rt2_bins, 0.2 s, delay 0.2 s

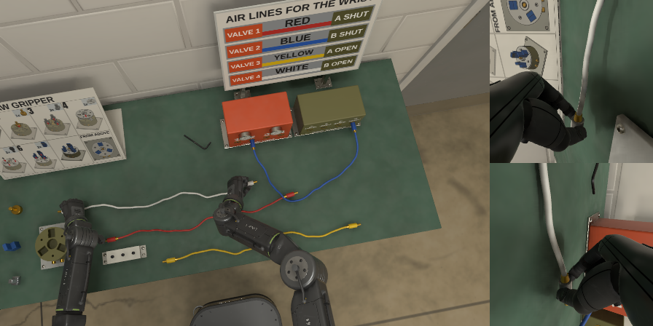R 656 -159 21, 16 -69 -70, 96 27 -5, 1, tips 13 30 104, 13 51 106, 6 37 53, -8 33 49, -18 34 44. L 673 435 38, 13 70 -70, -97 23 5, 3, tips 13 -29 104, 13 -51 106, 6 -38 53, -8 -36 47, -18 -35 43. Base. Camera 438 -109 1263, 23 -4 -97, -18 -98 0

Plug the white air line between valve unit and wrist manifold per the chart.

0 123 129 153 125 123 140 255 128 131 127 128 126 127 128 128 128 128 128 128 128 128 128 121 127 153 130 125 115 255 130 124 126 128 132 126 128 128 128 128 128 128 128 128 128 128 128 128
